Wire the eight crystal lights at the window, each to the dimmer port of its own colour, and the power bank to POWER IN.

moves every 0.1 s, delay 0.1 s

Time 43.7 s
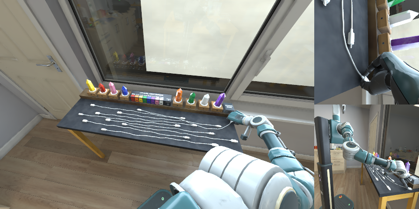C549 R632669362535587534432498574006t515532625i515562626m507544571r490540562l479539556e603604257 E465548

Rt500499499i500502499
Rt500498500i500503500
Rt501495500i500505500m500500501r500500502l500500501
Rt501494500i500506500m500500502l500500502
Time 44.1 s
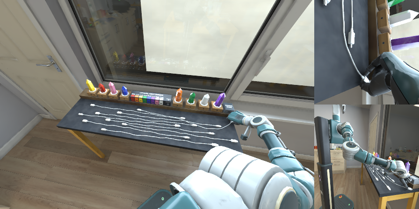C549 R632670362535587534432498574007t515531624i515563625m507544571r490540562l479539556e603604257 E465548

Rr500500502
Rt500499500i499505501m500500502r500500502l500500502
Ri499504501
Rt500502500
R498497500
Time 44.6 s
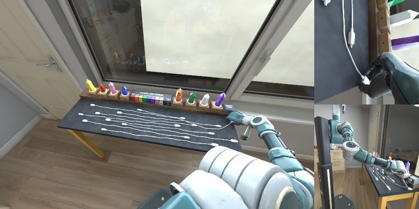C549 R632670362535587534432498574013t515527625i515567625m507544574r490540566l478539559e603604257 E465548

R498490500
R499484501i501500500
R499483500i500497500
R499488500
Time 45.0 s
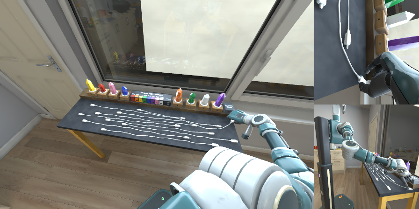C549 R631665362535587534432499574013t515528624i515568626m507544574r490540566l478539559e605601256 E465548

R498494499
hold
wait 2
R499501500
R500503500
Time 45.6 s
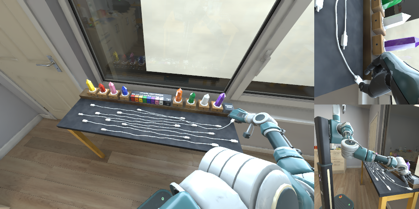C549 R631664362535587534432499574012t515528624i515566626m507544574r490540566l478539559e605601255 E465548

R500504499
R500505499
R500505499500499500500
R500505499
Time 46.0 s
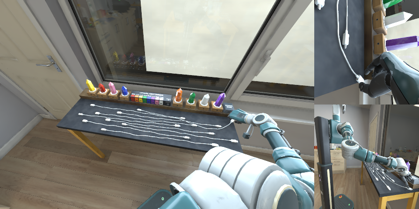C549 R632666362535587534432499574012t515528624i515566626m507544574r490540566l478539559e604602256 E465548

R499505499
R498506500
R499505500
R499505500
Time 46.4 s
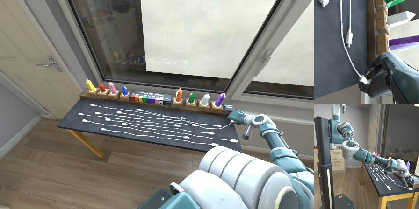C549 R632668362534588534432498573012t515528624i515566626m507544574r490540566l478539559e603603257 E465548

R499505499
R498505500
R499499500
hold
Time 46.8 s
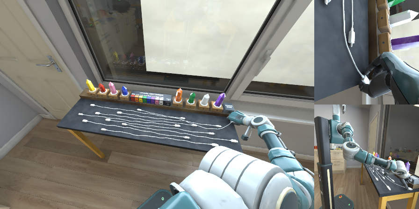C549 R632670362534587535432498573012t515528624i515565625m507544574r490540566l478539559e603604257 E465548

hold
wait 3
Ri500498500
R499500499t500505500i501494500
R499501499
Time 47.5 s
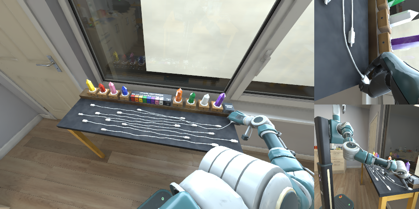C549 R632669362534587534432498573010t516529624i515564626m507544574r490540566l478539559e603604257 E465548

Rt500505500i501493500
R499501499t499505500i501492500
Rt500501500i501496499
Rt501507498i502491497m500499499
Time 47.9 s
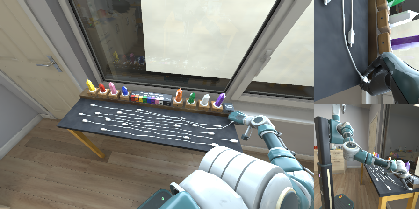C549 R632669362534587534432498573005t515532625i515561627m507544574r490540566l478539559e603604257 E465548

Rt501513495i502486494m500500497r500500497l501501498
Rt502517494i503482493
Rm500500497r500500497l501501497
Rm500500497r500500497
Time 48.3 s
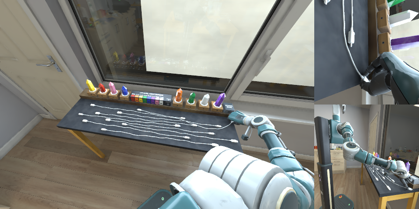C549 R632669362534587534432498573004t515533624i516560626m507544571r491540563l479540557e603604257 E465548

Rm500500497l500500498
Rt501513496i502486495m500500497r500500497l500500498
Rt501510497i502488496m500500497r500500497l500500498
R499502499t501509498i502490497m500500497l500501498
R499503499t501508498i502491497m500500497r499501498l500501498
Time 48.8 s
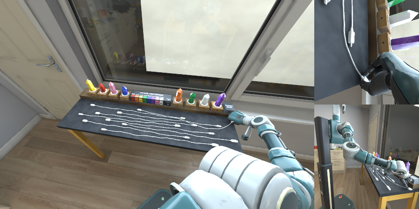C549 R632669362534587534432498573004t515533624i515560626m507544567r491540559l479540554e603604257 E465548

R499504499t501507498i501492498
R499505499t501507498i501493498r499502500
R499507498t501506498m500500501
R499500500500500500500i501494499r500501501l500500501
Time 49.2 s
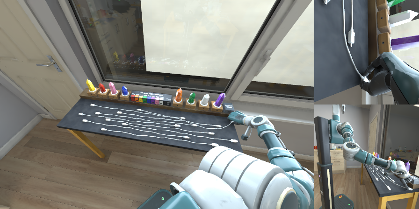C549 R632670363534587535432498573005t515532624i516559626m507544564r490541558l478541552e603605258 E465548

R499500499499500500500t501506499m500500502
Rr500500501
R499500499l501499501
hold
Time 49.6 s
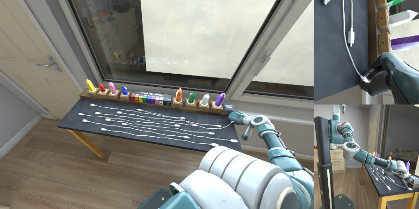C549 R632669362534587534432498573005t515532625i516560626m507544566r490542559l479540554e603604257 E465548

hold
Rt501509497i501492497m499500501
Rt502514496i502488496m499500500
R499501499t502518494i503483494m500500499r500501499l500501499
Rm500500497r500501498l500501498
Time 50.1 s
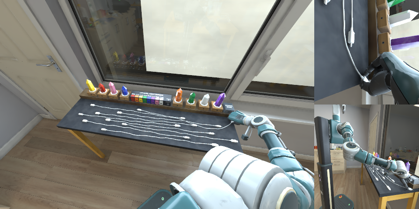C549 R632669362534587534432498573004t516533624i515560626m506544567r490542559l479540554e603604257 E465548

hold
Rm500501498r500501498l500501498
hold
hold
R499491498
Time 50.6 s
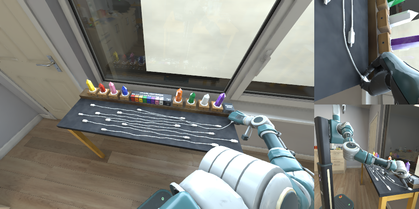C549 R632669362534587534432498573004t516533624i515560626m506545564r490543557l478542551e603604257 E465548

R499482497499499500500
R499475497500493500500t502514496i503485495m500500499r500500499
R499477496500487500500t501509498i501490497
R500478496500483500500t501508498i501491497
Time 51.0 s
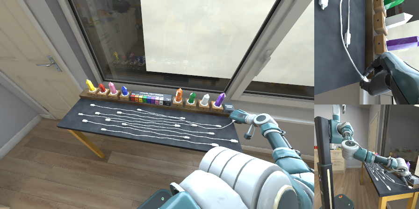C549 R632662361531587537426498567005t516533624i516560626m507545563r490543556l478542551e605601256 E465548

R500478496500482500500m500499501r500500501
R498479497501481500500l501499501
R497480498501481500500
R495483498500482500500
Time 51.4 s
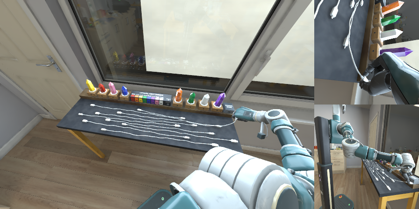C549 R631654360522587544412498548005t516532625i516560626m507545564r490543557l478541551e606598258 E465548

R493486499500482499500
R491492500500482499500
R489495502500482500500
R489500505500488500500
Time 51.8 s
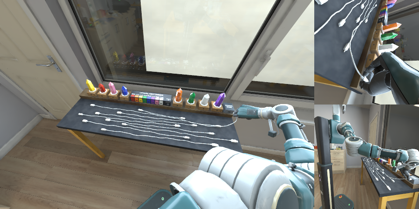C549 R629649360511586550403498524005t516532625i516560626m507544564r490543557l479541552e607595264 E465548

R490502506
R493503504
hold
hold
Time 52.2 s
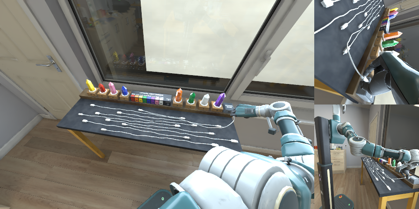C549 R626650361507586550401498517005t516532625i516560626m507544564r490543557l479541552e607596266 E465548

R499499500500499500500
Re501495506
hold
hold
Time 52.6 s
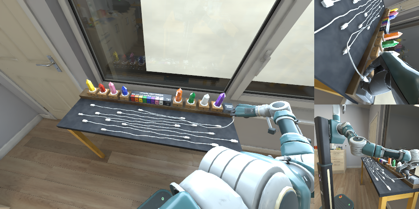C549 R626650362507586551401498516005t516532625i516560626m507544564r490543557l479541552e607594267 E465548

hold
hold
R499504501499500500500
R499509502499499501500
R499511503499498501500
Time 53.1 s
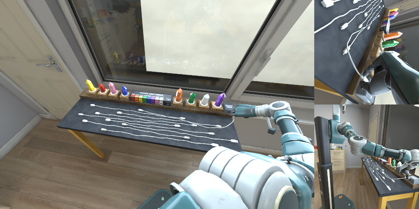C549 R626652362506586550401498516005t516532625i516560626m507544564r490543557l479541552e607595269 E465548

R499511503499498501500
R500508503499499501500
R499507501499499501500
R499503502
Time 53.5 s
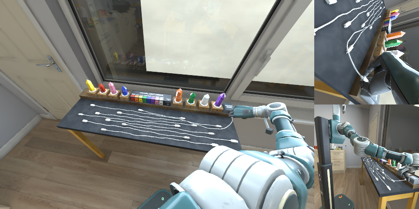C549 R626656363503587549401496514005t516532625i516560626m507544564r490543557l479541552e605595274 E465548

R499501502
R499499503
R499499501
R499499502
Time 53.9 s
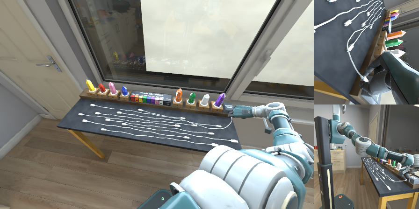C549 R626657365503587549401496513005t516532625i516560626m507544564r490543557l479541552e605595276 E465548

R499499502
R499499502
R499498502
hold
